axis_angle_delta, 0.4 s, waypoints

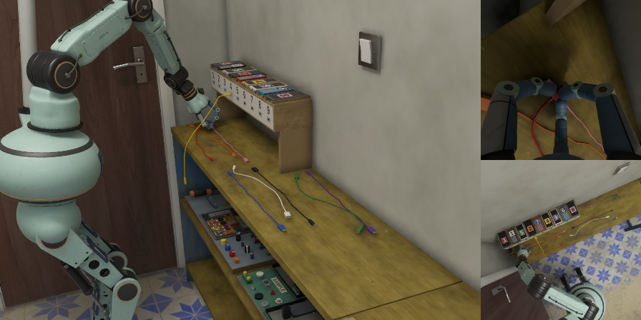R 576 246 777, 53 -7 -85, 29 -92 26, 8, tips 0 -16 132, 4 2 130, -14 9 133. Base. Camera -194 -1720 1460, 38 85 -37, 90 -43 -5

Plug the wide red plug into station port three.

position: 0.1 0.1 -0.1; rotation: 0.05 -0.40 0.91 0.1; gripper: 0.7; thumb: 0.0 0.0 -0.1; index: 0.0 0.0 0.0; middle: 0.1 -0.1 0.0
